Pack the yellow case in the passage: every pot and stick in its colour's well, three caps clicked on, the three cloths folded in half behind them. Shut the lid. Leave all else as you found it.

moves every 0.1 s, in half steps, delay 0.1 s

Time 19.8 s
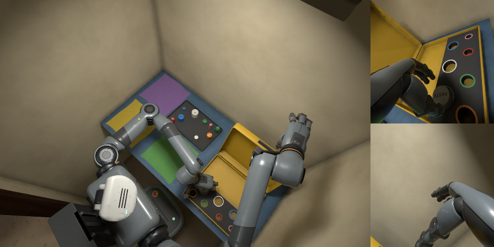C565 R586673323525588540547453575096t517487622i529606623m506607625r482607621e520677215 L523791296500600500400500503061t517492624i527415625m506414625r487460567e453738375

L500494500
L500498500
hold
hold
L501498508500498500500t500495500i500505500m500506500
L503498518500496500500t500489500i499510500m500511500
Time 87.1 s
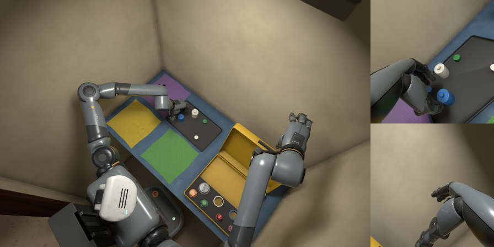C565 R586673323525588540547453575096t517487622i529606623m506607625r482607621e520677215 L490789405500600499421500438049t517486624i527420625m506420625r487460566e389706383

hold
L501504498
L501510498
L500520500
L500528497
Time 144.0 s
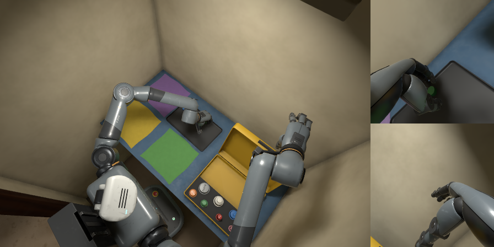C565 R586673323525588540547453575096t517487622i529606623m506607625r482607621e520677215 L526797391500600500421500438038t517480623i526426624m506426625r487459566e427710386

L508506536500490500500
L504504522500494500500
L501502511501496498500
hold
L500498500
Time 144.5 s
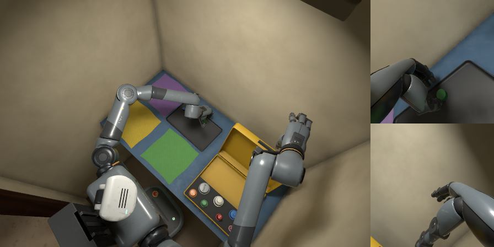C565 R586673323525588540547453575096t517487622i529606623m506607625r482607621e520677215 L528798400500600500427500431038t517480623i526426624m506426625r487459566e430712386

hold
hold
hold
L500504500t500499500m500501500
L501508498t500493499i500502500m500503499r500500499
L501514498t500499500i500500501m500501500r500501500
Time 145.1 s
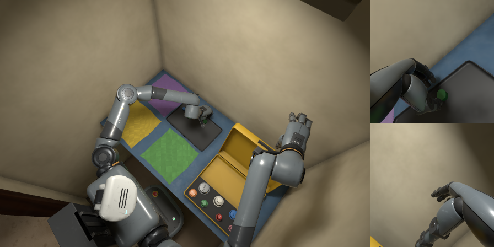C565 R586673323525588540547453575096t517487622i529606623m506607625r482607621e520677215 L528799400500600500427500431035t517478623i526426624m506427624r487459566e430712386

L500520497t500494499i500503500m500503499r500500499
L500524497t500502500i500501500m500500501r500500501
L500526497t500502501
L500524500m500499500
L500522500
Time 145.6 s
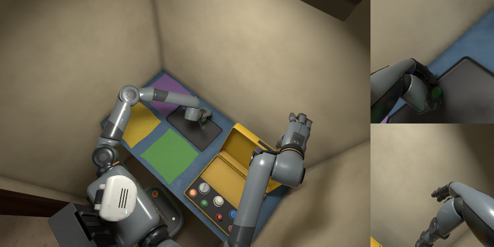C565 R586673323525588540547453575096t517487622i529606623m506607625r482607621e520677215 L528805400500600500427500432034t517478624i526428625m506428625r487460567e432715386

L500516500
L500512500
hold
Lm500499501
hold
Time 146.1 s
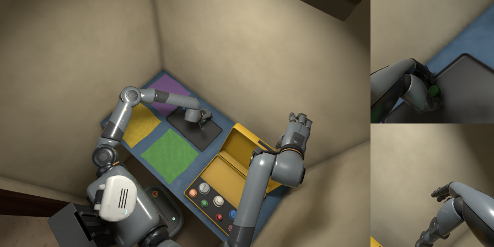C565 R586673323525588540547453575096t517487622i529606623m506607625r482607621e520677215 L528807400500600501427501432034t517479624i526428625m506428624r487460567e433716386

hold
Lt500494499i500505500m500504500
hold
Lt500495500i500505500m500505500
Lt500497500i500505500m500505500
Lt500497500i500505500
Lt500501500i500501500m500502500
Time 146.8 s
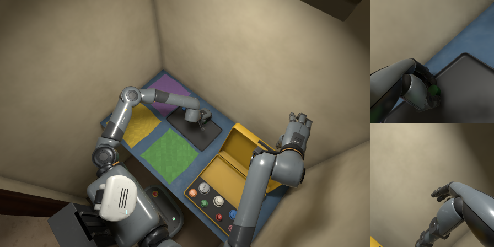C565 R586673323525588540547453575096t517487622i529606623m506607625r482607621e520677215 L528808400500600500427500432022t517473624i525434625m506434625r487460567e433716386

Lt501488497i500505498m500504498r500500499
Lt502476492i499510497m500510496r500500497
Lt504467487i499515495m500514494
Li499515495m500514494r500500497
Li499517494m500516493r500500497
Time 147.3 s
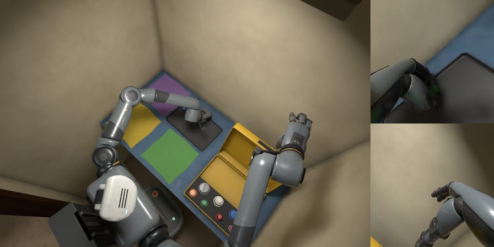C565 R586673323525588540547453575096t517487622i529606623m506607625r482607621e520677215 L528808400500600500427500431018t517470623i525435624m506435624r487460564e433716386

L498494499r500500497
L500486500r500500497
L500472500
L500460500r500499497
L497448492
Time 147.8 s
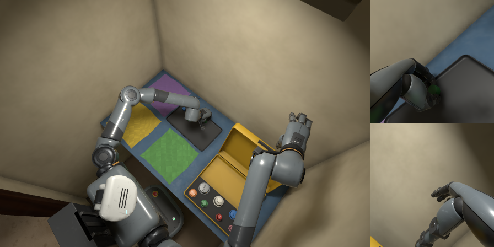C565 R586673323525588540547453575096t517487622i529606623m506607625r482607621e520677215 L528805400500600500427500432018t517470623i525436624m506435624r487459560e432715386

L494438476499502502500
L490446454499510502500r500499498
L484466433500518500500
L479484418500522500500
L477490414500522500500
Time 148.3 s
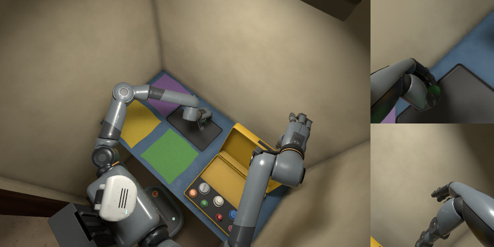C565 R586673323525588540547453575096t517487622i529606623m506607625r482607621e520677215 L526792390500600500422500437018t517470623i525436624m506435624r487458557e426708386

L477490414500522500500e491478495
L479490409499522502500
L479492409499520502500
L479492409499520502500
L483492410500522500500
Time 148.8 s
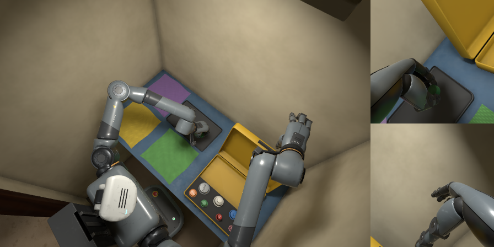C565 R586673323525588540547453575096t517487622i529606623m506607625r482607621e520677215 L520789367500600500411500453018t517470623i525436624m506435624r486458556e423703385

L486492410500522500500
L487494409499522502500
L490494409499522502500
L493494408500522500500
L495496408500522500500e541488483
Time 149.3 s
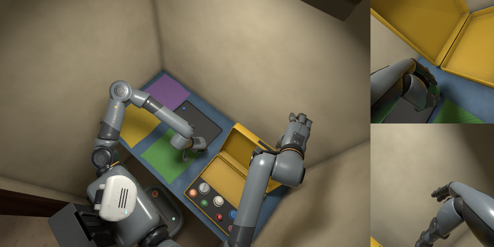C565 R586673323525588540547453575096t517487622i529606623m506607625r482607621e520677215 L516787342500600500404500472018t517470623i525436624m506435624r486458556e428701383

L498496408499522502500
L501496408499522502500
L504498408498522499500
L507500407498522499500
L510500410500522500500
